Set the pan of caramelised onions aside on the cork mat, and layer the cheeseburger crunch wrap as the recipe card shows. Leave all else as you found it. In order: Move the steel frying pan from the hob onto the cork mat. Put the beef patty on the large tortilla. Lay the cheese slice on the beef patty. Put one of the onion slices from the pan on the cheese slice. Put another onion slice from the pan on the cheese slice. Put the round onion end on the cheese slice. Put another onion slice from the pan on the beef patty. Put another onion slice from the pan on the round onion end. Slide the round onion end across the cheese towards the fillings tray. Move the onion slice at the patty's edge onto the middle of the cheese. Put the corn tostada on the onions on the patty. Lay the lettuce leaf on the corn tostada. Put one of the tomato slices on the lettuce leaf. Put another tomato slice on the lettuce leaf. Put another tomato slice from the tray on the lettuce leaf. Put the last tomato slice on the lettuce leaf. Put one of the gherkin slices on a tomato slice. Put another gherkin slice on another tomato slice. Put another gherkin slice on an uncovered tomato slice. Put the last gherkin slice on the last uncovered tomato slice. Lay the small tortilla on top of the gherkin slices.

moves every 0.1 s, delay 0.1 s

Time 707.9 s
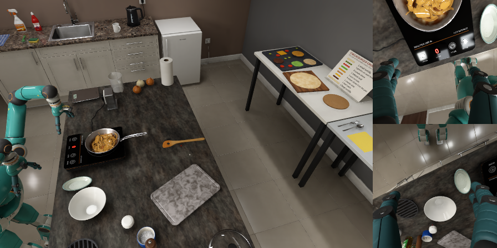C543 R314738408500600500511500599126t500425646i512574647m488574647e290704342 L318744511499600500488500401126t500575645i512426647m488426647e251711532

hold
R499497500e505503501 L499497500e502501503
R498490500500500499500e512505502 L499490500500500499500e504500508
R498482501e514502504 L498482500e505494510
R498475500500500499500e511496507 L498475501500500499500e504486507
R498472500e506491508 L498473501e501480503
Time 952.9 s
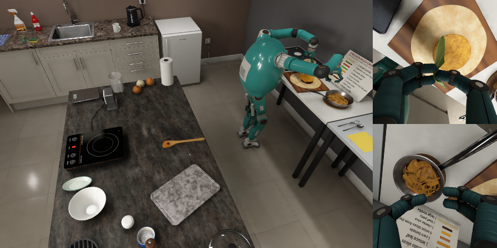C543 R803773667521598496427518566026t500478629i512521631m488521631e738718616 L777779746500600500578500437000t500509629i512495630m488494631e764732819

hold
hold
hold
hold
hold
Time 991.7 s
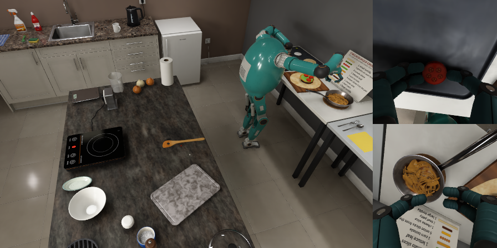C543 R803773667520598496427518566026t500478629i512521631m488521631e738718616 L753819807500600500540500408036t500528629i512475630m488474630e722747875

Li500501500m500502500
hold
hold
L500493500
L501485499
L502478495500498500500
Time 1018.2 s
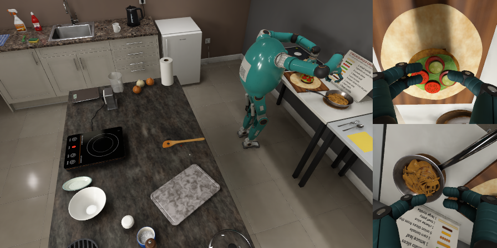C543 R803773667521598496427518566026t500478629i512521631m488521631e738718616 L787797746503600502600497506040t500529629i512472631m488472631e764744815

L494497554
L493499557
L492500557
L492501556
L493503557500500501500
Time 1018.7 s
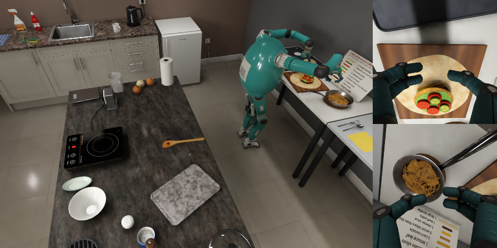C543 R803773667521598496427518566026t500478629i512521631m488521631e738718616 L783795779502600501600498507040t500529629i512472631m488472631e753743847

L493504557
L493505556
L493507556
L493507557500500501500
L493508556
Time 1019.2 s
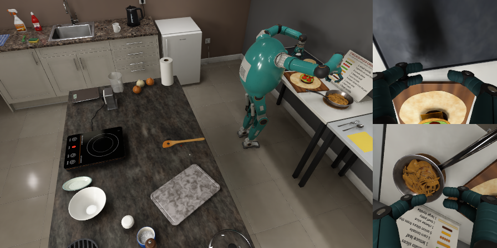C543 R803773667521598496427518566026t500478629i512521631m488521631e738718616 L779799811501600501600499507040t500529629i512472631m488472631e732741869

L493508556
L493509556500500500500
L494509556
L494509553500500500500
L495508544
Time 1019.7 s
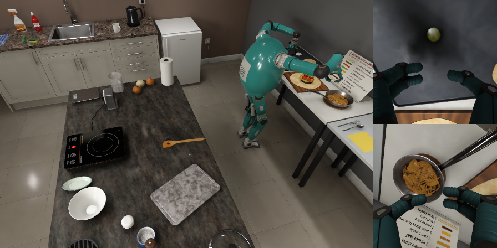C543 R803773667521598496427518566026t500478629i512521631m488521631e738718616 L775803841500600500600500506040t500529629i512472631m488472631e712737880

L496506532
L498503517500500500500
L499501505
hold
hold
L501514499t500501500i500499500m500499500e503503499
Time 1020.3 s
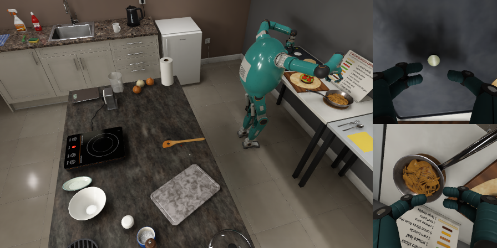C543 R803773667521598496427518566026t500478629i512521631m488521631e738718616 L774805850500600500600500506040t500529629i512472631m488472631e707736882

L501527499
L501528499
L500524500
L500518500
L500512500
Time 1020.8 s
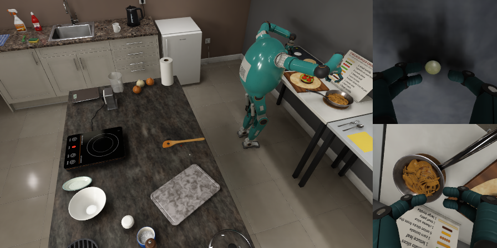C543 R803773667520598496427518566026t500478629i512521631m488521631e738718616 L774816850500600500600500506042t500530629i512471631m488471631e709740881

L500506500
hold
hold
Lt500491500i500508500m500508500
Lt500487500i500512500m500512500
Li500512500m500512500
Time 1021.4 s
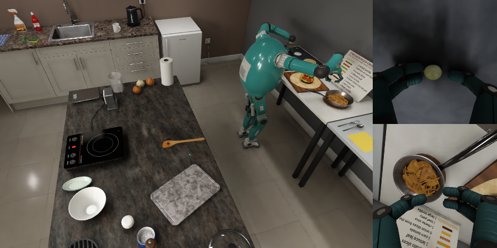C543 R803773667521598496427518566026t500478629i512521631m488521631e738718616 L774820850500600500600500506039t500529629i512473631m488472631e709742881

Lt500492500i500507500m500510500
Lt500505500i500501500m500500499
Lt500504498i500502498m500501498
L500501500t500503498
Lt500498499i500504499m500503500
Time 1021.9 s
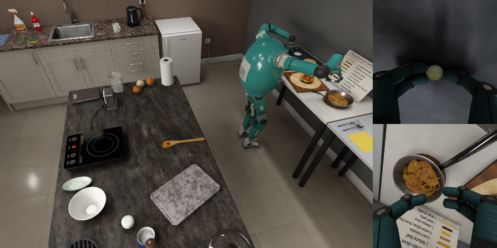C543 R803773667520598496427518566026t500478629i512521631m488521631e738718616 L774820850500600500600500506025t500524629i512481630m488482630e709742881

Lm500503500
Lt500498500i500502500m500502500
Lt500498500i500503500m500502500
L500496500
L500488500t500497499
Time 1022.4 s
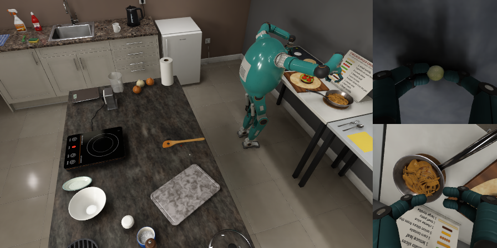C543 R803773667521598496427518566026t500478629i512521631m488521631e738718616 L774820850500600500600500506023t500523629i512483630m488483630e709742881

L501481496
L501477489
L502477475
L505480457
L506484446
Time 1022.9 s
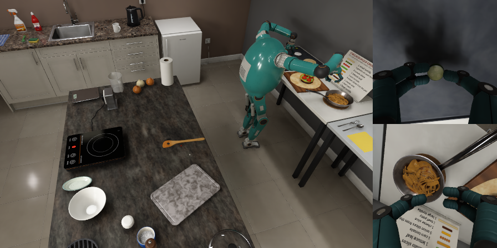C543 R803773667521598496427518566026t500478629i512521631m488521631e738718616 L775809842501600500600499507021t500522629i512483631m488484631e713739880

L506484443
L506484443e539503479
L506485443
L506487441500500500500
L507489441
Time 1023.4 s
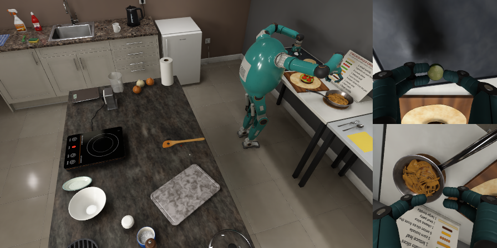C543 R803773667520598496427518566026t500478629i512521631m488521631e738718616 L779800810501600501600499507021t500522629i512484631m488484631e735742867

L507491441
L506493441500500500500
L506495441
L507497440
L507498440500500499500
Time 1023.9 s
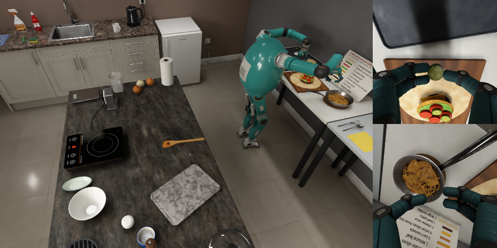C543 R803773667521598496427518566026t500478629i512521631m488521631e738718616 L782796777501600501600499507021t500522629i512484631m488484631e755744842

L506499441
L506500440
L507501441t500499500i500503498m500502499
L507501441
L506502440500500499500t500497499i500504498m500503499
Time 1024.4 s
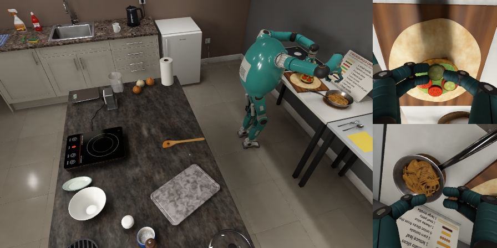C543 R803773667521598496427518566026t500478629i512521631m488521631e738718616 L786796747501600502600499507021t500522629i512484631m488484631e764743818

L505503447
L504503458
L503502474
L502501489
hold
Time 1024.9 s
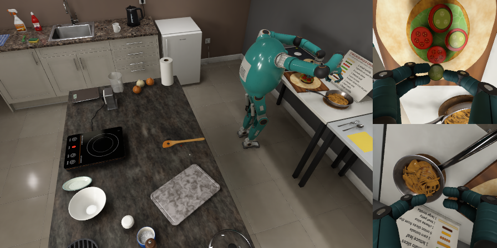C543 R803773667521598496427518566026t500478629i512521631m488521631e738718616 L788797721502600502600498507020t500522629i512484630m488485630e764742791

hold
hold
hold
L499505506
L499511513
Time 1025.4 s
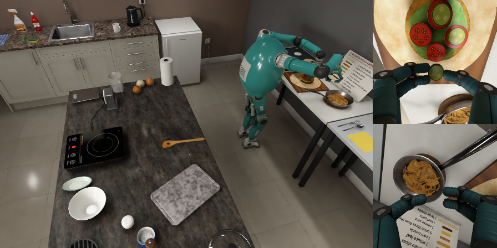C543 R803773667521598496427518566026t500478629i512521631m488521631e738718616 L788797721502600502600498507020t500522629i512485630m488485630e764742791

L500514514
L500512511
L499511506
L499509502
L500506500
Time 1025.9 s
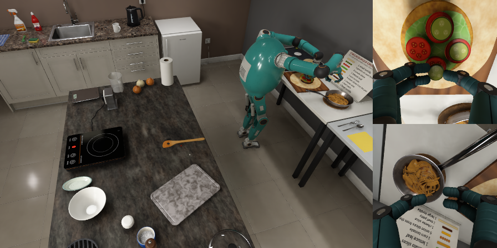C543 R803773667521598496427518566026t500478629i512521631m488521631e738718616 L788803727502600502600498507020t500522629i512485630m488485630e764746797

hold
hold
hold
Lt500498500i500502500m500501500
Lt500501500i500501500m500501500
Lt500502500i500498500m500498500
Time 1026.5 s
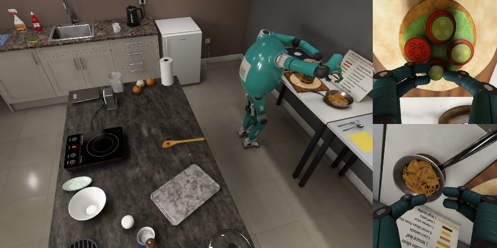C543 R803773667521598496427518566026t500478629i512521631m488521631e738718616 L788805727502600502600498507020t500522630i512484631m488485630e764746797

Lt500503500i500497500m500497500
Lt500507500i500490500m500489500
Li500489500m500488500
hold
Lt500501500i500495500
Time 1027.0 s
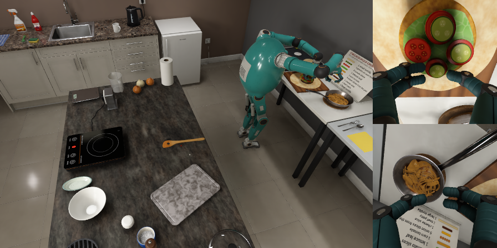C543 R803773667521598496427518566026t500478629i512521631m488521631e738718616 L788805727502600502600498507036t500529630i512475631m488475630e764746797

hold
hold
L500493502
L499479504
L496476517500498500500
L490484538500495500500
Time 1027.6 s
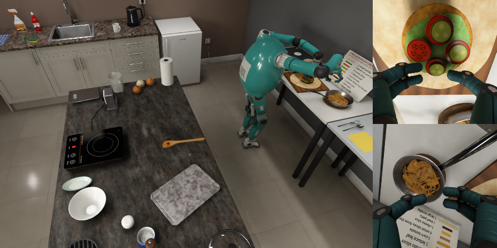C543 R803773667521598496427518566026t500478629i512521631m488521631e738718616 L788799728502600502600498507040t500529630i512472631m488472630e765743801

L487493553500494500500
L486496559500493501500
L485497560500493501500
L485498559500493501500
L486498559501493501500
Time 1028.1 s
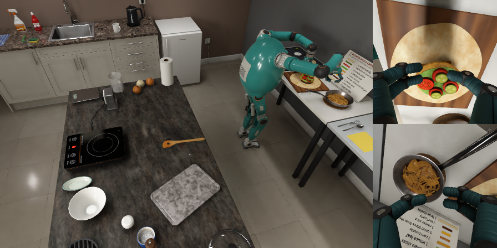C543 R803773667521598496427518566026t500478629i512521631m488521631e738718616 L781795755502600501598497518040t500529630i512472631m488472630e762743827

L486497559501493501500
L486497559500493500500
L485498559500493500500
L485498558500493501500
L486497559500493501500
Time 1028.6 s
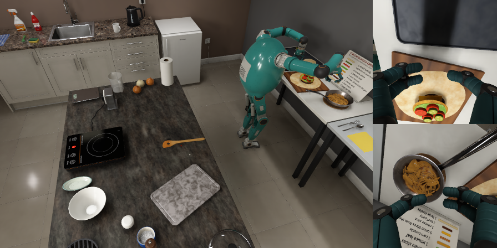C543 R803773667521598496427518566026t500478629i512521631m488521631e738718616 L773794788502600501595497531040t500529630i512472631m488472630e745742857

L486497559500494501500
L486498558500494500500
L486498559500493500500
L485497559500493500500
L486497559500493500500
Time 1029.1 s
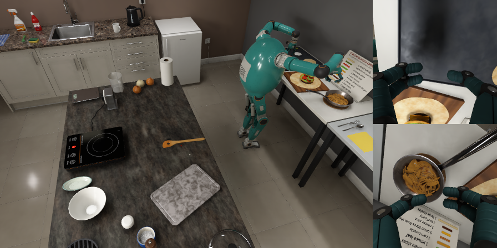C543 R803773667521598496427518566026t500478629i512521631m488521631e738718616 L765793820501600501590498543040t500529630i512472631m488472630e717735878

L486497559501493501500
L486497559501493501500
L486497558500493500500
L486497558500493500500
L485497559500493500500
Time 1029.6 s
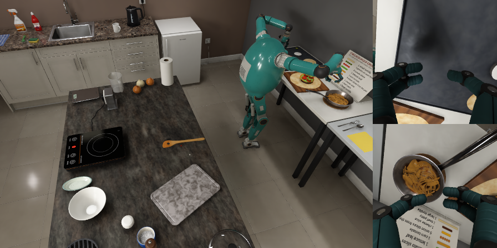C543 R803773667521598496427518566026t500478629i512521631m488521631e738718616 L756791856500600501583499556040t500529630i512472631m488472630e685719883

L486498559500493500500
L486497559500493500500
L486497558500493500500
L486497558501493500500
L485498559501493500500
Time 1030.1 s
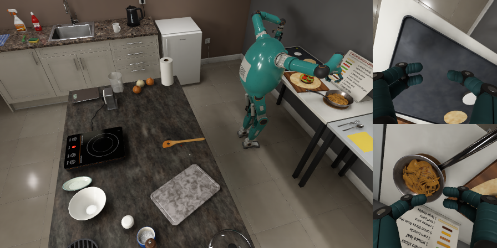C543 R803773667521598496427518566026t500478629i512521631m488521631e738718616 L748790889500600500575500567040t500529630i512472631m488472630e676711881

L485498559500493500500
L486497559500493500500
L486497559500493500500
L487498554501494500500
L489498545501495500500
